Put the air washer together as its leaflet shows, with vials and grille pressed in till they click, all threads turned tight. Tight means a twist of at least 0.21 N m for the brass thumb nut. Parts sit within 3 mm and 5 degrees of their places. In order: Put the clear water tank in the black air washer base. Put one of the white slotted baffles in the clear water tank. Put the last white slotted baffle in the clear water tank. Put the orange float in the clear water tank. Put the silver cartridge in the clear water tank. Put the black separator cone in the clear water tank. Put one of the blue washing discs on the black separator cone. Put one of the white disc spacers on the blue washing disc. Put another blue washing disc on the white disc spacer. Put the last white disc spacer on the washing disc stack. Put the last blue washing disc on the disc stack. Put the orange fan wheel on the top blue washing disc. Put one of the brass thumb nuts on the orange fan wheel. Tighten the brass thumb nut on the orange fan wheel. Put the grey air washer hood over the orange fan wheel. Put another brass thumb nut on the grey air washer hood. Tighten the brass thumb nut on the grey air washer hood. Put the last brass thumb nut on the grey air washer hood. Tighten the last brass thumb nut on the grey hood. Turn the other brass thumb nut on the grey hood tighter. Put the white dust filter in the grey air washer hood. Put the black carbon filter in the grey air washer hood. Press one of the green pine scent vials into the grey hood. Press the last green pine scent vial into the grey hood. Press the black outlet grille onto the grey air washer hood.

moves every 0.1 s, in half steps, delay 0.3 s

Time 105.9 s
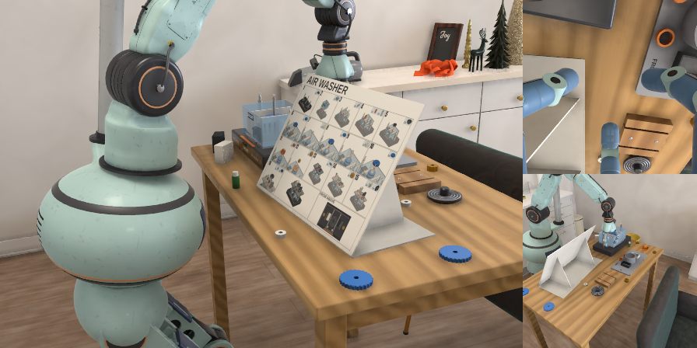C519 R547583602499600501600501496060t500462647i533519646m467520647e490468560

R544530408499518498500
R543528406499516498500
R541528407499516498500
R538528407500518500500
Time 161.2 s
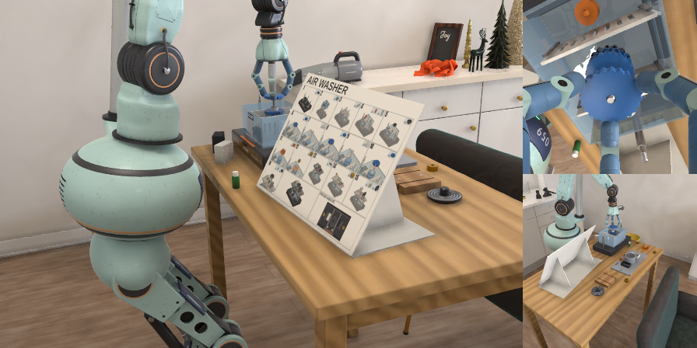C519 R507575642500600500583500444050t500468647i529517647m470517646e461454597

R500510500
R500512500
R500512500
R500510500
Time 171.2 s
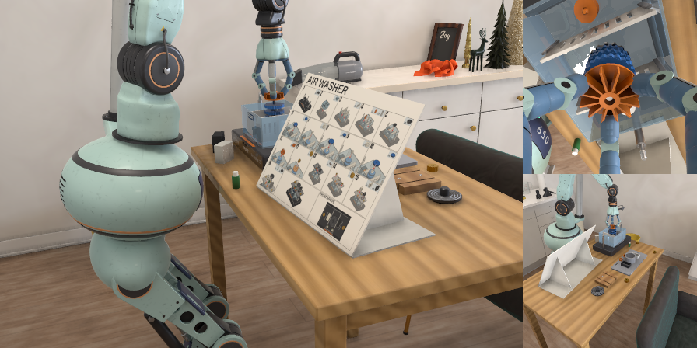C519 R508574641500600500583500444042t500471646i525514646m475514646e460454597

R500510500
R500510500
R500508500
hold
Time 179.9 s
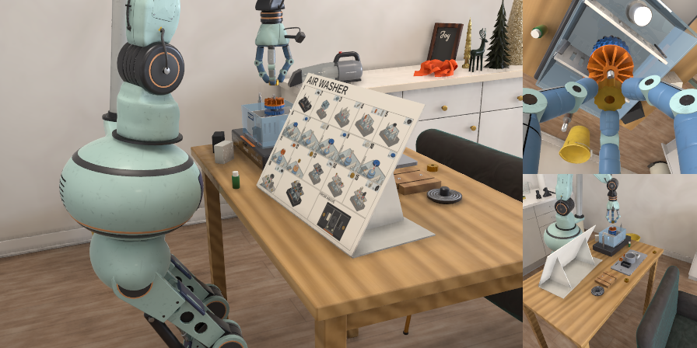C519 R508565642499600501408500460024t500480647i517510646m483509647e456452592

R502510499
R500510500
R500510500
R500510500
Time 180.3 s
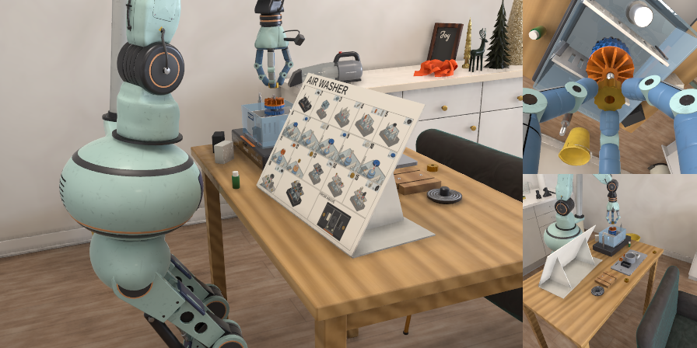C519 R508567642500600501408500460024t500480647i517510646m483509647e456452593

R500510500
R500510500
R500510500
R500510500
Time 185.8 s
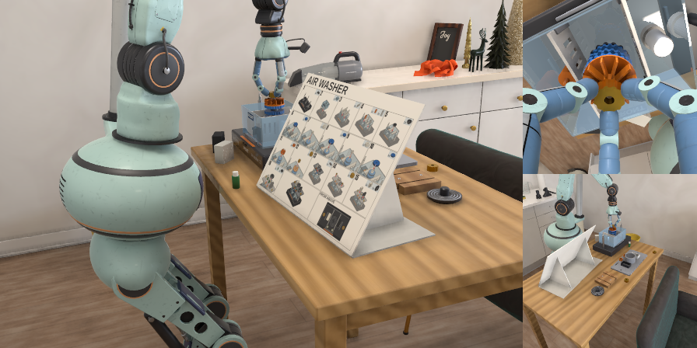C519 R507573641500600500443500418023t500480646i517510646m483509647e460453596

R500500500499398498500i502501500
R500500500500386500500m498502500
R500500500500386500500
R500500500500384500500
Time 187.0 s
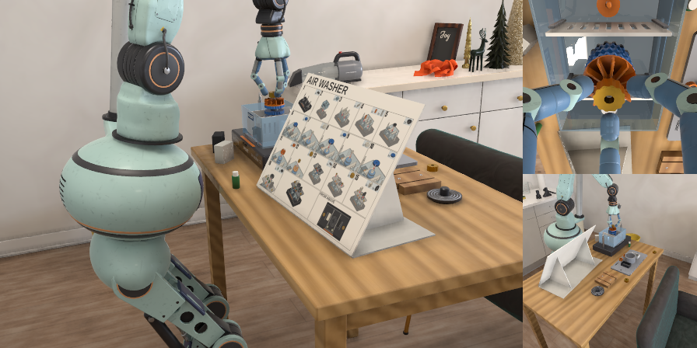C519 R508573641500600500600500491034t500475647i522513646m478513646e460454596

R500500500500382500500
R500500500499384498500
R500500500499382498500
R500500500500382500500
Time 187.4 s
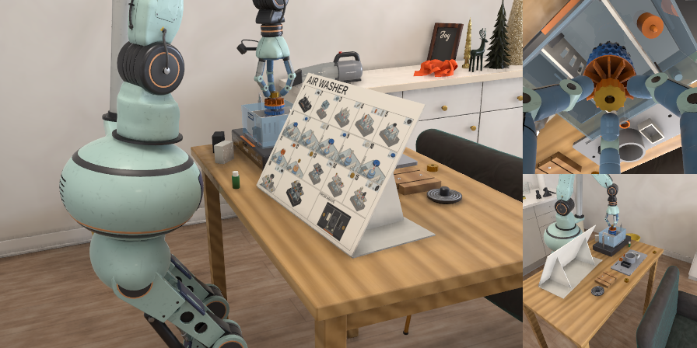C519 R508573641500600500570500572034t500475647i522513646m478513646e460453596

R500500500498382501500
R500500500500382500500
R500498500500382500500
R500498500499384498500
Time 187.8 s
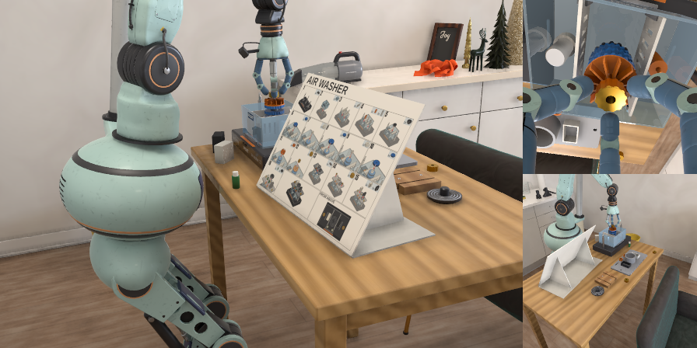C519 R508573641500600500490500600034t500475647i522513646m478513646e460453596

R500500500499382498500
R500500500500382500500
R500500500500382500500
R500500500500382500500
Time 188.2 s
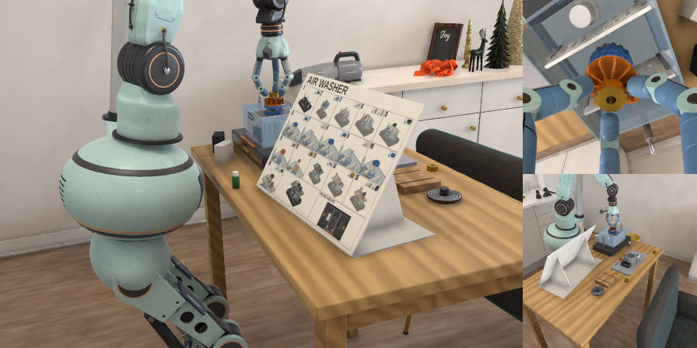C519 R508573641500600500417500556034t500475647i522513646m478513646e460453596

R500500500500392500500
R500500500500432500500
R500500500499474498500
hold
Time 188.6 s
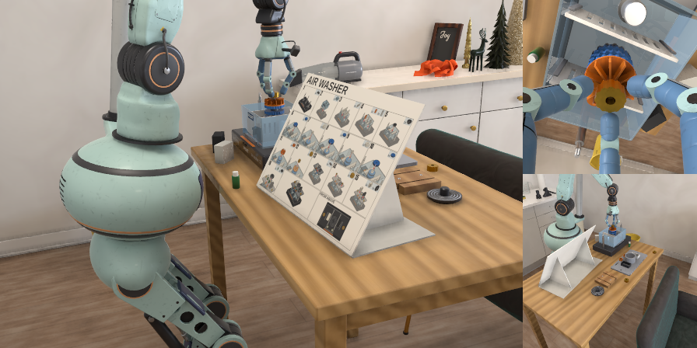C519 R508573641500600500404500472034t500475647i522513646m478513646e460453596

hold
R500500500501504502500t500505500i496498500m504498500
R500500500501510502500
R500500500500526500500t500505500i496498500
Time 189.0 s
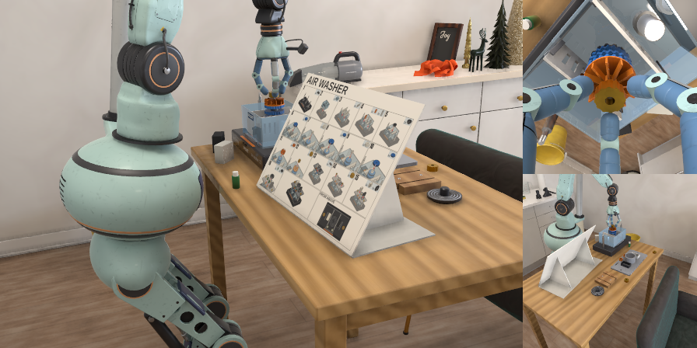C519 R508573641500600500417500444034t500475647i522513646m478513646e460453596

R500500500500544500500t500505500i496498500m504498500
R500500500500574500500t500501500i496498500m499500500
R500500500500602500500t500503499i498499499m502498499
R500500500500616500500t500508496i492495496m508494496
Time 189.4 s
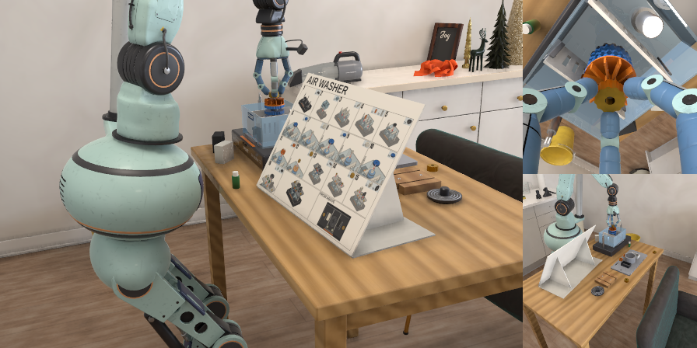C519 R508573641500600500410500456026t500480647i518511646m481511646e460453596

R500500500500618500500t500513494i486492492m515491492
R500500500500616500500t500514493i483492491m516490491
R498500501500618500500m515490492
R498500501500620500500t500512494i482494491
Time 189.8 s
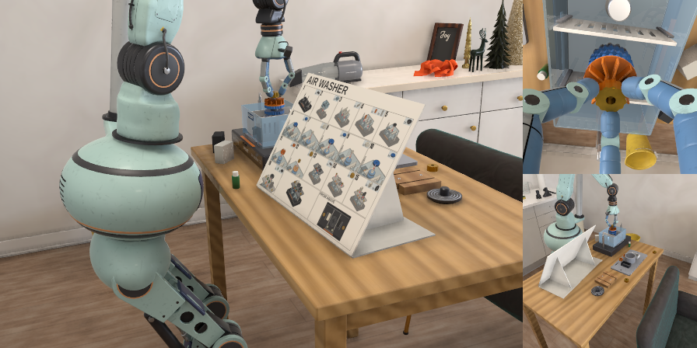C519 R508573641500600500404500529023t500482647i518509646m482511646e460453596

R501500502500616500500
R501500502500618500500
R501498502502616499500
R501498502502618499500i482495491
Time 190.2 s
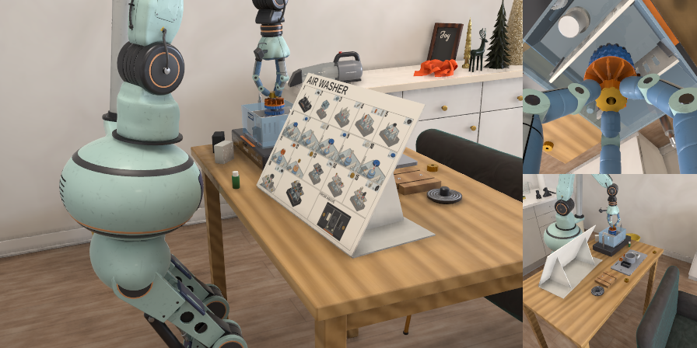C519 R508573641500600500451500587022t500482646i518508646m483511646e460453596

R501500502503616500500
R501500502501616502500
R503498500500616500500i482496492
R503500500500618500500
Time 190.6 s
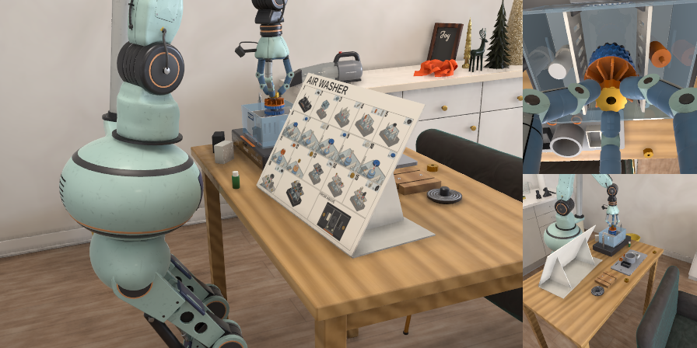C519 R507573641500600500537500593022t500482646i518508646m483510646e459453596

R503500500502618499500
R503498500502618499500
R504500499500616500500
R504500499500616500500
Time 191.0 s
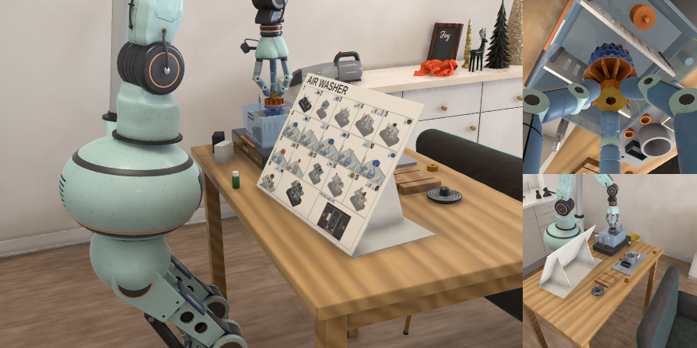C519 R507573641500600500595500532022t500482646i517509646m483510646e460453596

R503498498500616500500
R502500499502618499500
R502500499502618499500
R500498497500618500500
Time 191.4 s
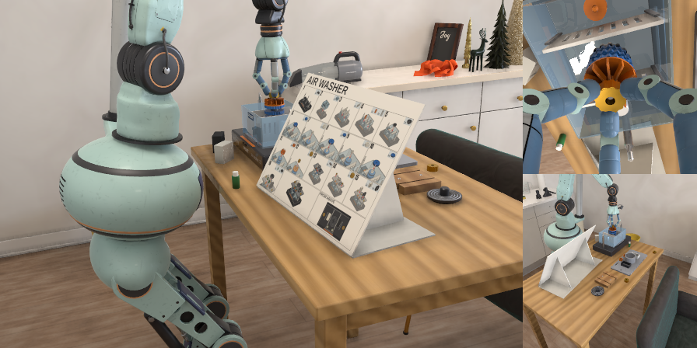C519 R507573642500600500585500448022t500482646i517509646m483510646e460454596

R500500497500618500500
R500500497500616500500
R500500497500610500500i482496492
R499500498500568500500
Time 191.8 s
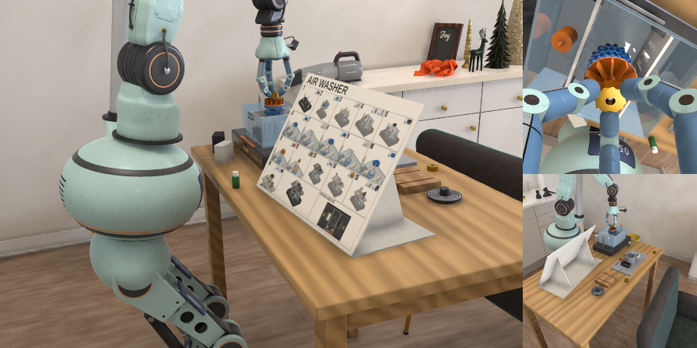C519 R508573642500600500513500401022t500482646i517509646m482510646e460454596

R499500498500526500500
hold
hold
R499500498500494500500t500509496i487496494m512494494
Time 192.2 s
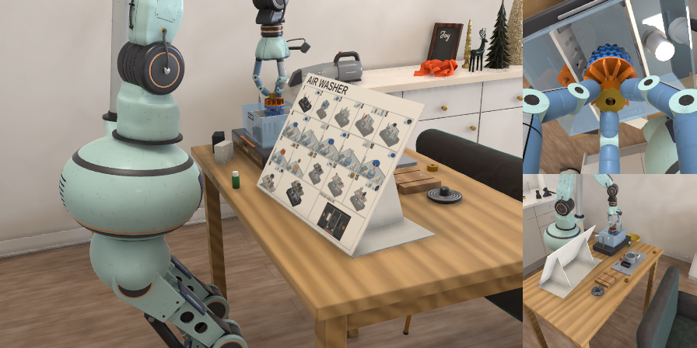C519 R508573642500600500444500417022t500482646i517509646m482510646e460454596

R499500498500488500500t500503499i495499499m504498499
R499500498500474500500t500499500i501501500m499500500
R499500498500454500500t500497500i503502500m498502500
R499500498500426500500t500497500i504502500m497503500
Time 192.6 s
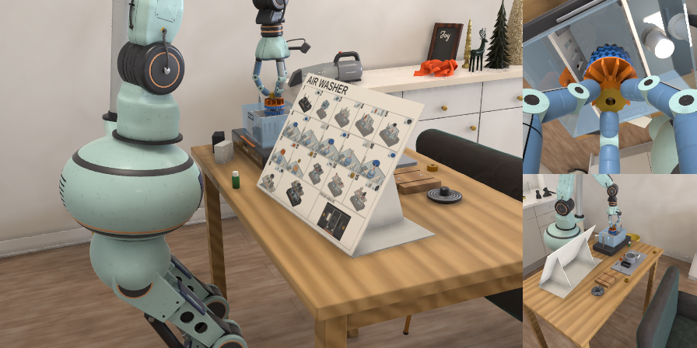C519 R508573642500600500443500418022t500482646i517509646m482510646e460454596

R500500500499398498500i503501500m498502500
R500500500499386498500m499500500
R500500500500382500500
R500500500498384501500t500498500m501500500
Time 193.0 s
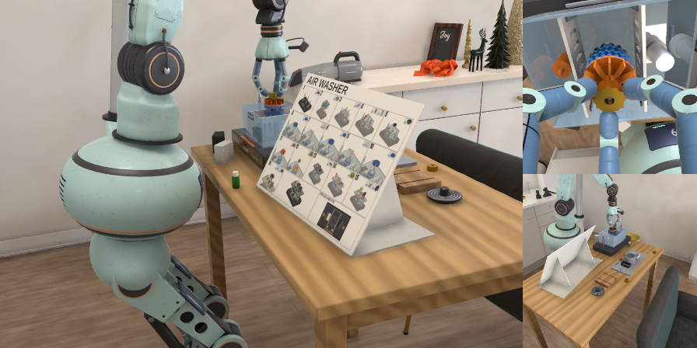C519 R508573641500600500475500403028t500479647i519511646m480511646e460453596

R500500500500382500500m500501500
R500500500500382500500i501501500
R500500500500384500500t500499500
R500500500500382500500
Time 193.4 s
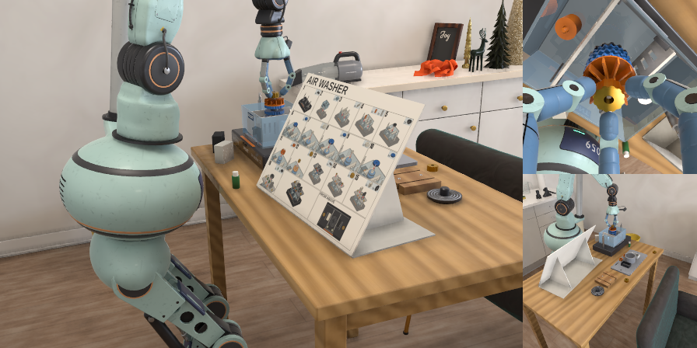C519 R508573641500600500557500418031t500477647i521512646m479511646e460453596

R500500500500384500500
R500500500499384498500
R500500500499384498500
R500500500498382501500
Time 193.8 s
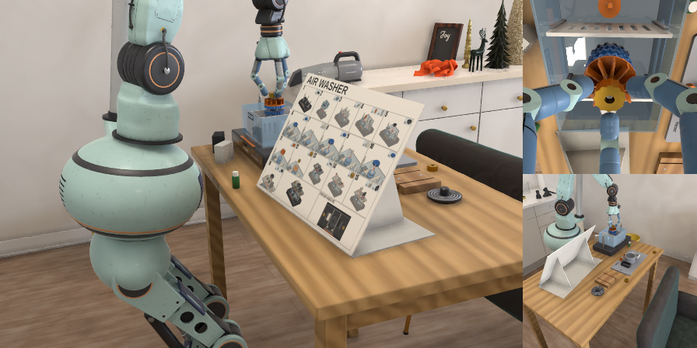C519 R508573641500600500600500492033t500475647i521512646m479512646e460453596

R500500500498384501500
R501500502500382500500
R500500500500382500500
R500500500500382500500
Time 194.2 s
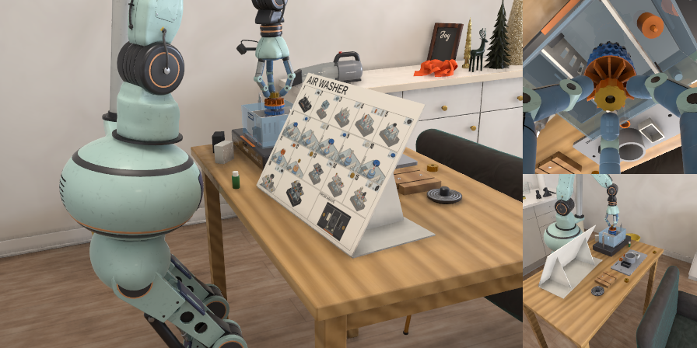C519 R508573641500600500561500579033t500475647i521513646m478512646e460454596

R500500500499384498500
R500500500499382498500
R500500500500384500500
R500500500500384500500
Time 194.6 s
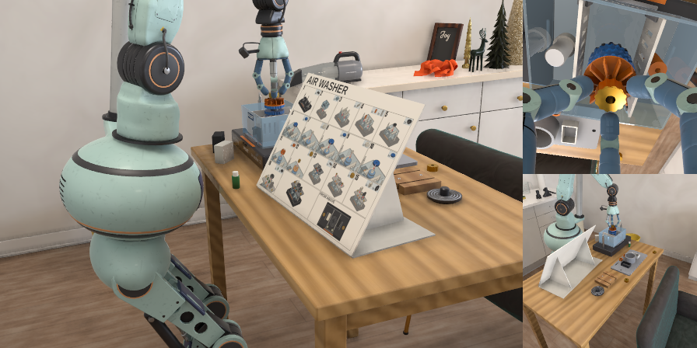C519 R508573641500600500490500599033t500475647i521513646m478512646e460454596

R500500500500382500500
R500500500499384498500
R500500500499384498500
R500500500500384500500
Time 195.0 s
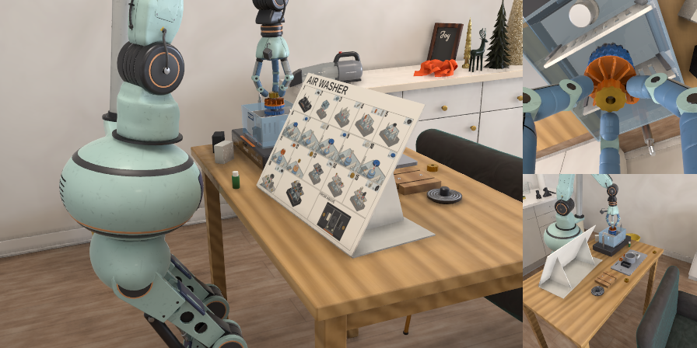C519 R508573641500600500417500555033t500475647i521513646m478512646e460453596

R500500500500390500500
R500500500500432500500
hold
R500500500500496500500
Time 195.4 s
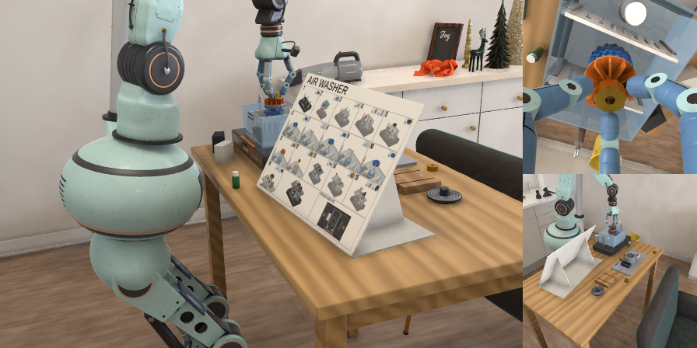C519 R508573641500600500408500462033t500475647i521513646m478512646e460454596

hold
hold
R500500500500506500500t500505500i496498500m504498500
R500500500500512500500
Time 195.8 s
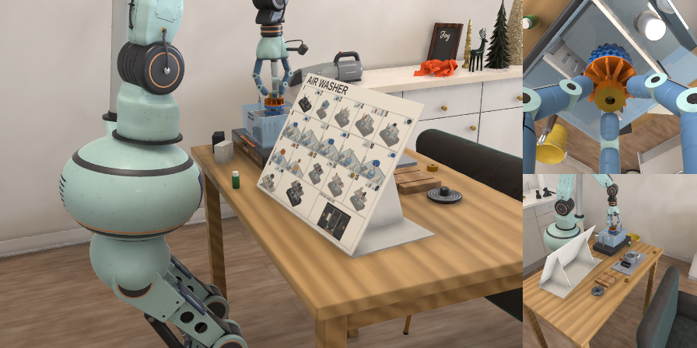C519 R508573641500600500418500443033t500475647i521513646m478512646e460454596

R500500500500524500500t500505500m504498500
R500500500500542500500t500505500i496498500m504498500
R500500500500576500500t500501500i496498500m500499500
R500500500500602500500t500504498i496498498m504497498
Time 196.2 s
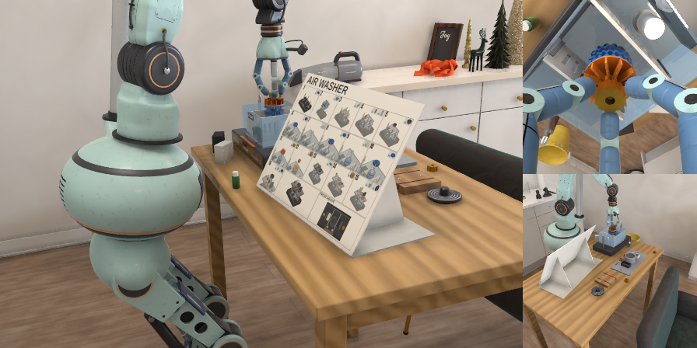C519 R508573641500600500415500447028t500479647i519511646m481511647e460454596

R500500500500614500500t500508496i490495495m510493495
R500500500500620500500t500513493i485492491m516490491
R500500500500618500500t500513494i484492491m516490491
R500498500500618500500
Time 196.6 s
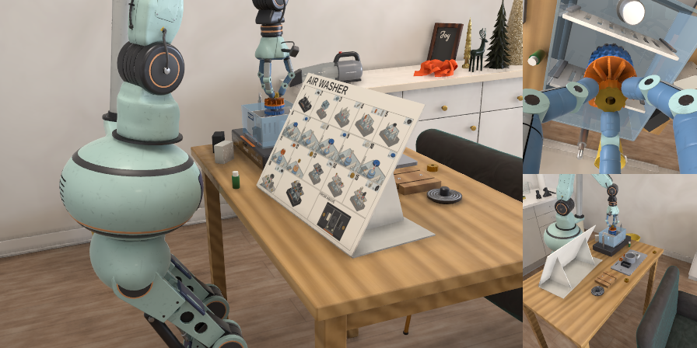C519 R508573641500600500400500496024t500480647i518510647m482511647e460454596

R500498500500618500500
R500498500501616502500
R500498500503618500500
R501498502500618500500
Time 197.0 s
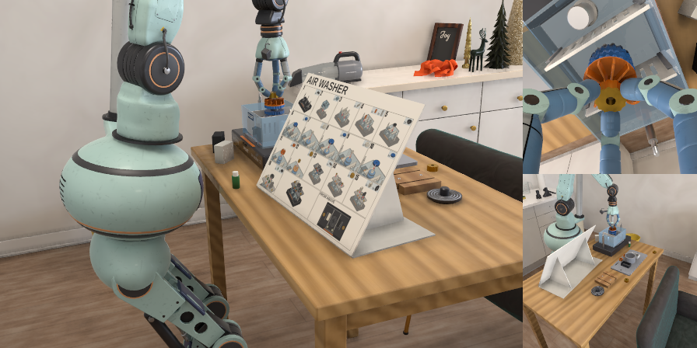C519 R508573641500600500434500575022t500482646i517509646m484510646e460454596

R501498502500618500500
R501498502500618500500
R500498500500618500500
R501498502502618499500i484494492m514490492
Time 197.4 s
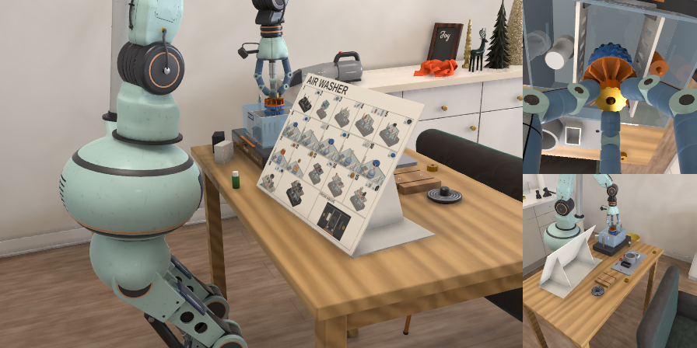C519 R508573641500600500515500599022t500482646i517509646m484510646e460454596

R503498500502618499500
R502498499500618500500
R502498499501618502500
R502498499502618499500
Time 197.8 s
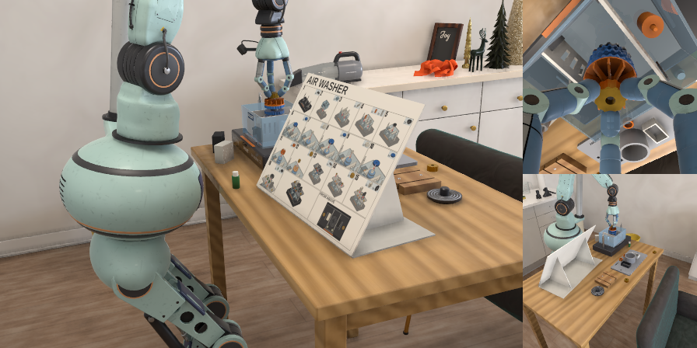C519 R507574641500600500586500552022t500482646i517509646m484510646e460454596

R502498499502618499500
R502498499500618500500
R502498499500618500500
R502498499500616500500
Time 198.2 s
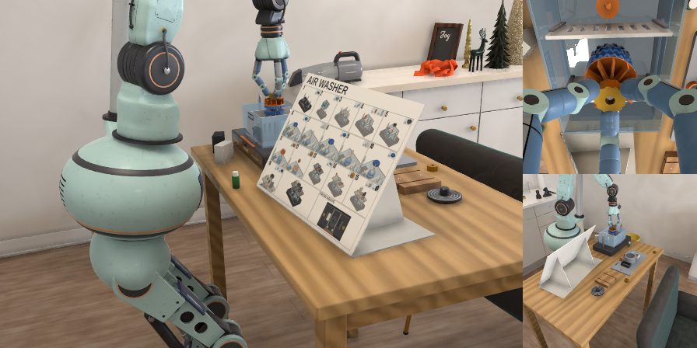C519 R507574642500600500594500467022t500481646i517509646m483509646e460454596

R502498499500618500500
R502498499500618500500
R502498499500616500500
R499498498500608500500
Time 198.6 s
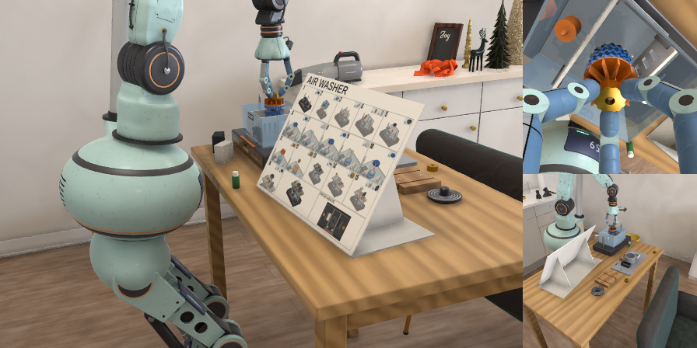C519 R508574642500600500534500406022t500482646i516509646m483509646e460454596

R499498498500568500500m516492491
R500498500500524500500
hold
hold
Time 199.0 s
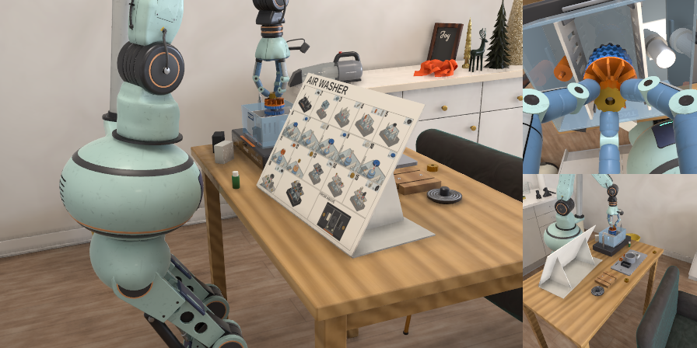C519 R508574642500600500451500413022t500482646i516510646m483509646e460454596

hold
hold
R499498498
R499496498
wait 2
R499496498499496498500t500509496i489495494m512493494
R499496498499490498500t500503498i496498498m504498498
R499498498500476500500t500499500i501501500m499501500
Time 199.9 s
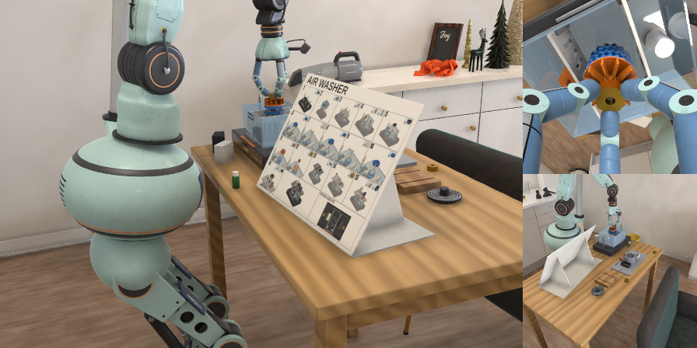C519 R508574642500600500442500419022t500482646i516510646m483510646e460454596

R499498498500458500500t500497500i503501500m498502500
R500498500500426500500t500496500i504502500m497503500
R500498500500398500500
R500500500500384500500i501501500m499501500
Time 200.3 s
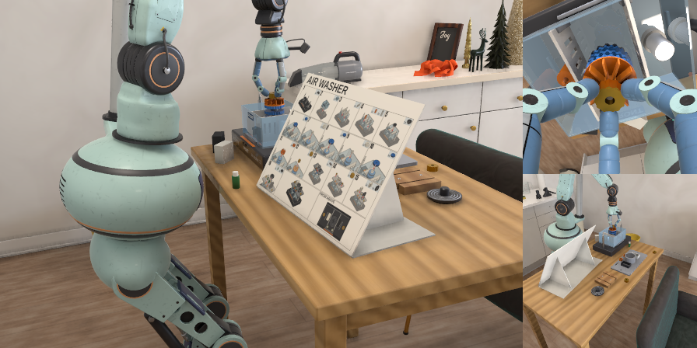C519 R508573641500600500450500414024t500480646i517510646m482510646e460454596

R500500500500382500500t500499500i501500500m499500500
R500500500498382501500t500499500i501500500
R500500500498384501500t500499500m499500500
R500500500500382500500
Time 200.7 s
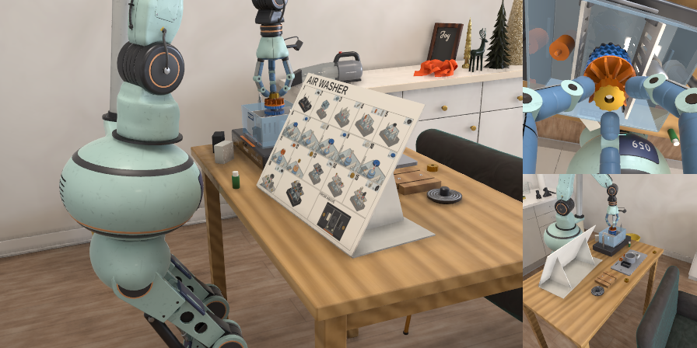C519 R508573641500600500515500401031t500476646i520512646m479512646e459453596

R500500500500384500500
R500500500500382500500
R500500500500382500500
R500500500500386500500
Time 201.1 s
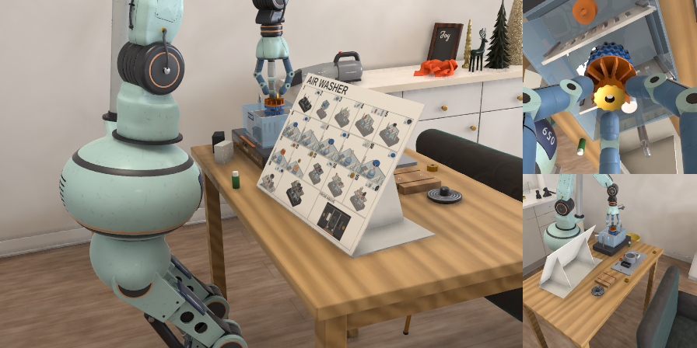C519 R508573641500600500586500449033t500475646i521512646m479512646e460453596

R500500500500382500500
R500500500500382500500
R500500500500382500500
R500500500499384498500
